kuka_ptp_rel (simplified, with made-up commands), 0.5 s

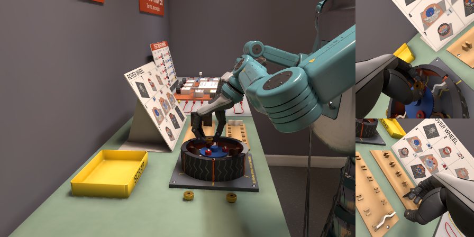R joints -12 47 19 125 57 -72 -5, 381 -374 109, 0 0 -100, 94 34 0, 24, tips 15 27 124, 24 66 125, 6 66 125. L joints 60 20 -82 110 20 -92 84, 448 24 80, 0 -2 -100, -100 -2 0, 16, tips 14 -31 124, 24 -62 125, 6 -63 124. Torso joints 340. Base. Camera 421 888 387, 13 -95 -27, -99 -13 -2

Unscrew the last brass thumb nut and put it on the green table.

L: PTP_REL {A1 -1.38, A2 -4.88, A3 1.41, A4 -3.97, A5 -1.98, A6 -8.92, A7 8.72}
L: GRIP(1.1)
L: SET_thumb({thumb_x 1.6, thumb_y -1.3, thumb_z 0.0})
